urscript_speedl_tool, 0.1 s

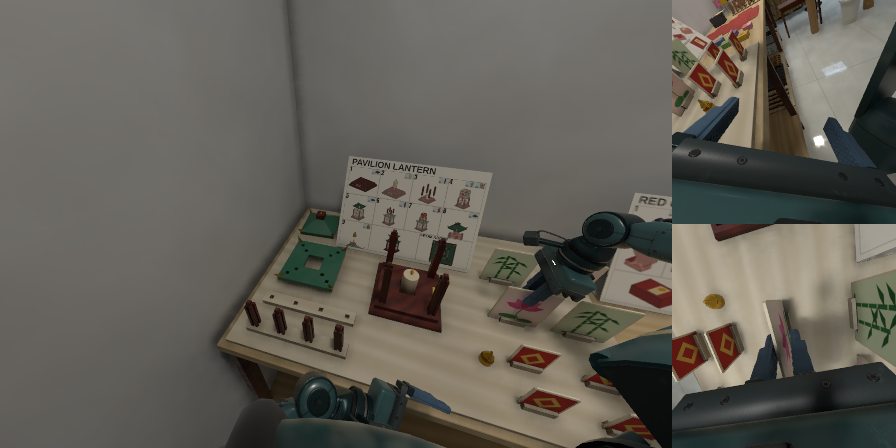R 439 473 339, -20 98 6, 28 0 96, 17. L 153 532 93, 90 39 -21, -41 55 -73, 110. Base. Camera 590, 0 62 79, 100 0 0

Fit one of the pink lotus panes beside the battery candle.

speedl(in_tool([-0.001, 0.000, 0.005, -0.07, 0.03, -0.02]), a=5) # right
rq_move(255) # right
speedl(in_tool([0.000, 0.000, 0.000, 0.00, 0.00, 0.00]), a=5) # left
rq_move(0) # left
set_base([0.000, 0.000, 0.00])
